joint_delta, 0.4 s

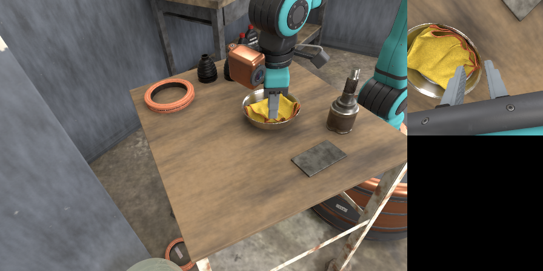R joints -31 -2 108 0 73 41, 551 292 896, 0 0 -100, 18 98 0, 30. Camera 681 778 1297, 6 -72 -69, -99 4 -13

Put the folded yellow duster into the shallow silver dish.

R497498491500513470500
